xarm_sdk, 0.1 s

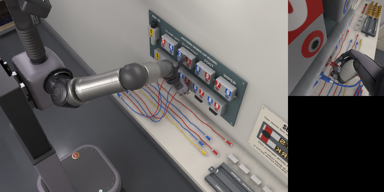R 554 -262 145, 51 43 -75, -1 -87 -50, 0, tips 12 32 90, 15 49 94, 6 38 53, -9 37 47. Base. Camera -143 -952 1269, 36 52 -77, 80 -60 -4
arm.set_servo_cartesian([553.8, -261.5, 144.9, -146.3, -25.8, -16.6])
arm.set_gripper_position(0)
arm.move_thumb(12.0, 32.2, 89.6)
arm.move_index(14.8, 49.1, 93.8)
arm.move_middle(5.7, 38.0, 52.9)
arm.move_ring(-8.6, 36.7, 46.8)
base.move(0.0, 0.0, 0.0)

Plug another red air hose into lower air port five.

arm.set_servo_cartesian([564.4, -258.8, 150.4, -157.7, -29.7, -11.2])
arm.move_thumb(19.0, 57.7, 67.9)
arm.move_index(23.0, 19.5, 64.3)
arm.move_middle(5.7, 38.0, 53.0)
arm.move_ring(-8.6, 36.8, 46.9)
base.move(0.1, 0.0, 0.0)
